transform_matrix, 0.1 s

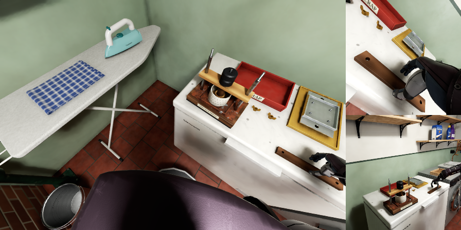R 324 -481 34, 0 0 -100, 94 -35 0, 45, tips 13 11 104, 20 67 105, 5 68 105, -9 34 55, -18 33 50. Base. Head 15 60. Camera 113 13 553, 48 13 -87, 27 -96 0
matrix: 0.355 0.935 -0.003 0.324 0.935 -0.355 -0.004 -0.481 -0.005 -0.002 -1.000 0.034; gripper: 0.045; thumb: 0.013 0.011 0.104; index: 0.020 0.067 0.105; middle: 0.005 0.068 0.105; ring: -0.009 0.034 0.055; little: -0.018 0.033 0.050
base: 0.000 0.000 0.000
head: 0.269 1.056

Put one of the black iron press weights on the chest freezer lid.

matrix: 0.362 0.932 -0.003 0.339 0.932 -0.362 -0.003 -0.475 -0.004 -0.002 -1.000 0.078; gripper: 0.044; thumb: 0.012 0.010 0.104
